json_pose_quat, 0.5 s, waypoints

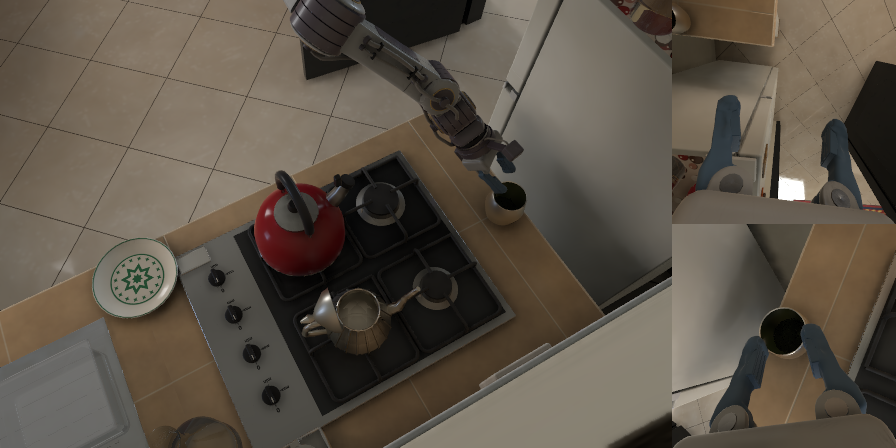R 560 -243 137, 66 14 -74, 14 -99 -6, 31. L 317 -1 430, -5 -13 -99, -82 57 -3, 72. Base. Camera 614 -814 993, -27 33 -90, 81 58 -2
{"right": {"position": [0.560, -0.243, 0.137], "rotation": [0.054, -0.930, -0.054, -0.359], "gripper": 0.031}, "left": {"position": [0.317, -0.001, 0.430], "rotation": [0.050, 0.464, -0.883, 0.045], "gripper": 0.072}, "base": [0.000, 0.000, 0.000]}

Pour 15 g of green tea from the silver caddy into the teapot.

{"right": {"position": [0.560, -0.205, 0.121], "rotation": [0.096, -0.922, -0.110, -0.359]}, "left": {"rotation": [0.050, 0.464, -0.883, 0.046]}}
